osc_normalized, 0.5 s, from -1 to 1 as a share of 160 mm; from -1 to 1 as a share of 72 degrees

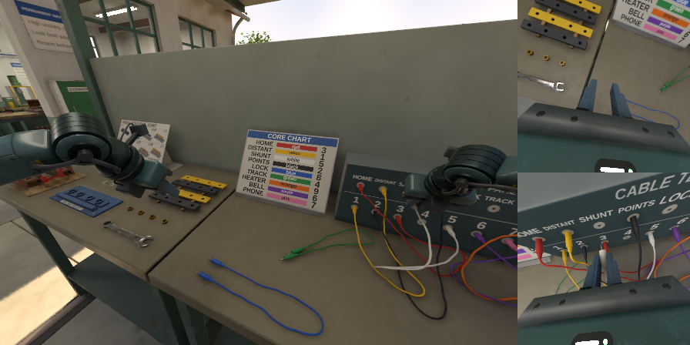R 576 -362 175, 61 -19 -77, -28 -96 1, 11. L 478 280 226, 60 -11 -79, -18 -98 0, 26. Base. Camera 121 11 463, 90 11 -43, 12 -99 0

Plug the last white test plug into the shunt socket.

[0.145, -0.060, -0.004, 0.000, 0.000, 0.000, 0.99, 0.000, 0.000, 0.000, 0.000, 0.000, 0.000, 0.54, 0.000, 0.000, 0.000]
